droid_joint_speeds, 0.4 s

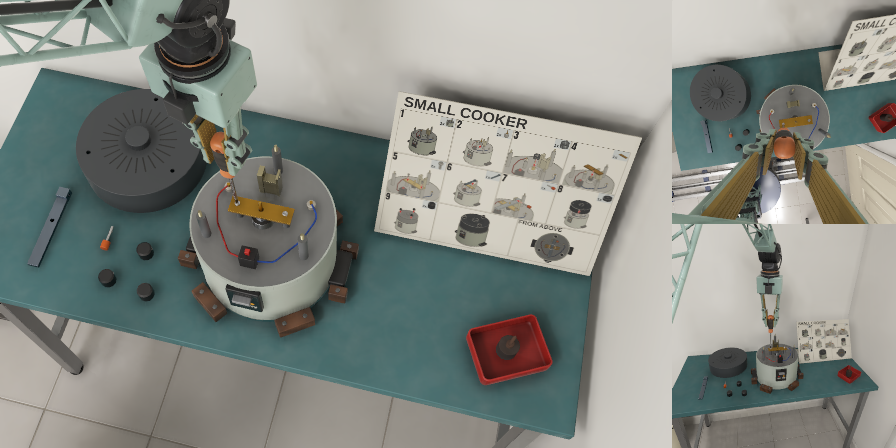R joints 28 31 95 -1 52 -11, 724 -371 1123, 1 -2 -100, -28 -96 1, 32. Torso joints 146. Base. Camera 168 -679 2141, 43 10 -90, 24 -97 0

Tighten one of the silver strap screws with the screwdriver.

[0.02, 0.00, -0.01, 0.03, 0.00, -1.55, 1.00, 0.000, 0.000, 0.000, 0.000]
